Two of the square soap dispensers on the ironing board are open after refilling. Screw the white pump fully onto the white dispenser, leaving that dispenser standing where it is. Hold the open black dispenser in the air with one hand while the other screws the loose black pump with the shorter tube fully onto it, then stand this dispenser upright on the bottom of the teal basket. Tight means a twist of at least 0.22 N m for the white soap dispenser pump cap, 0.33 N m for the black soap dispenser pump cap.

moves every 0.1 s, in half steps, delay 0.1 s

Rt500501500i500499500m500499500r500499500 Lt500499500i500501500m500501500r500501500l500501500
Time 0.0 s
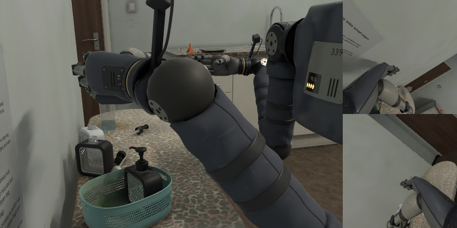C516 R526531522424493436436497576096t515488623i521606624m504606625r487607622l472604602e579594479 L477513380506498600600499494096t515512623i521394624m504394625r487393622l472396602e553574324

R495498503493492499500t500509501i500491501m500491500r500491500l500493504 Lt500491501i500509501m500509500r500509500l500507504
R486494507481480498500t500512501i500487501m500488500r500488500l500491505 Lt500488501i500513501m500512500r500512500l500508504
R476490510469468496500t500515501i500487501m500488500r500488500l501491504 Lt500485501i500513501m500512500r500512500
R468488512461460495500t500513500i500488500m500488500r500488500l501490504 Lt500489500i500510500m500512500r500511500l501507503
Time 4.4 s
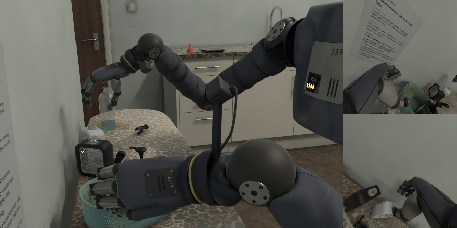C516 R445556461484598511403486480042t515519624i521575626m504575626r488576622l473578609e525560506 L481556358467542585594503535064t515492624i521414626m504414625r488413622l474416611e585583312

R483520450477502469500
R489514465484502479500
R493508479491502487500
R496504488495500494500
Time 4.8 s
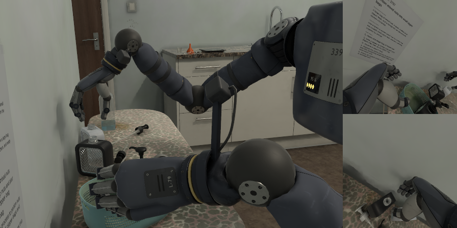C516 R443559454499600501402499482042t515519624i521575626m504575626r488576622l473578609e518559497 L481556359467542585594503535064t515492624i521414626m504414625r488413622l474416611e585583312

R498500496496500497500
hold
hold
hold
R500526500
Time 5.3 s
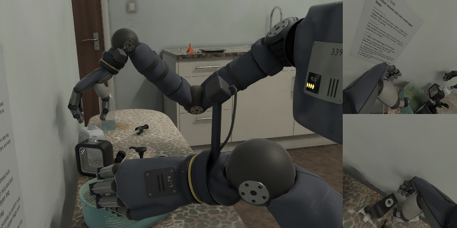C516 R443559453500600500402500482042t515519624i521575626m504575626r488576622l473578609e517559496 L481556359468542585594503535064t515492624i521414626m504414625r488413622l474416611e585583312

R499552498501498502500
R502558499
R502548499
R502534499
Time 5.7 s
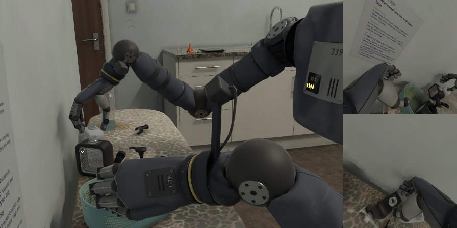C516 R443568453500600500402500481042t515519624i521575626m504575626r488576622l473578609e522564498 L481556359468542585594503535064t515492624i521414626m504414625r488413622l474416611e585583312

R500522500
R500512500
R500506500
hold
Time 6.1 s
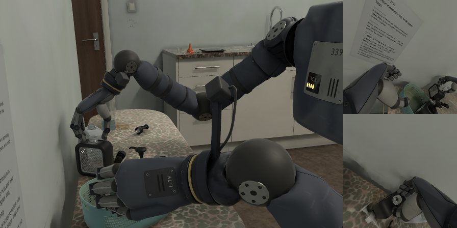C516 R443573453499600500402499481042t515519624i521575626m504575626r488576622l473578609e524565498 L481556359468542585594503535064t515492624i521414626m504414625r488413622l474416611e585583312

hold
Rt500505501i500495500m500494500r500495500l500495500
hold
Rt500505500i500494500m500494500r500495500l500495500
Rt500506500i500494500m500494500r500495500l500495500
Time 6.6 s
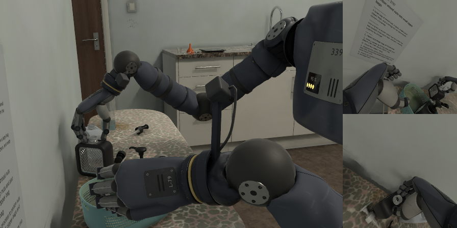C516 R443573453499600500402499481033t515522625i521571626m504570626r488572622l472573609e524565498 L481556359468542585594503535064t515492624i521414626m504414625r488413622l474416611e585583312

Rt500506500i500494500m500494500r500495500l500495500
Rt500505500i500494500m500494500r500495500l500495500
Rt500505500i500494500m500494500r500495500l500495500
Rt500505500i500499500m500494500r500495500l500495500
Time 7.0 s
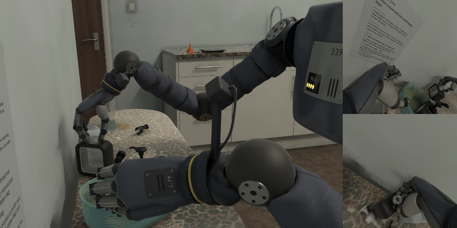C516 R443573453499600500402499481020t515528625i521564626m504563626r488566622l472567609e524565498 L481556359468542585594503535064t515492624i521414626m504414625r488413622l474416611e585583312

Rt501507498i500495499m500498499r500492500l500492500
Rt502520493i499489496m500495497r500493500
Rt503531486i499482493m500492495
Rt504534484i499480492m501490495
